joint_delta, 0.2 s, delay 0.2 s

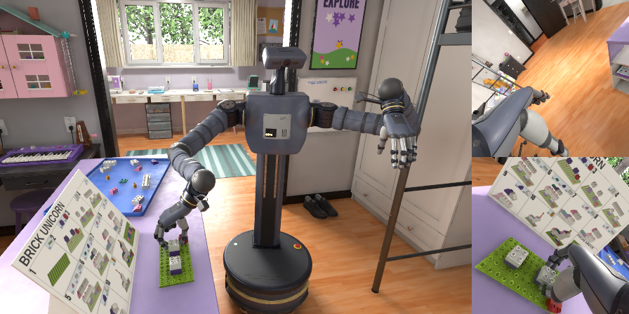R joints 64 36 -62 73 29 -101 97, 649 -354 47, 1 0 -100, 32 -95 0, 33, tips 16 23 125, 23 70 125, 6 70 125, -10 43 55, -22 42 51. L joints 81 61 -46 110 71 -98 40, 526 308 303, 0 0 -100, -100 0 0, 96, tips 15 12 123, 21 -106 124, 4 -106 125, -13 -107 122, -28 -104 102. Torso joints 633. Base. Camera 1350 -124 614, -93 -5 -36, -5 100 0

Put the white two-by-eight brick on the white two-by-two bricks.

R509554519588523479452519t499491500i500509500m500509500r500497507l500497506 L501500500502500499502500 B500500500
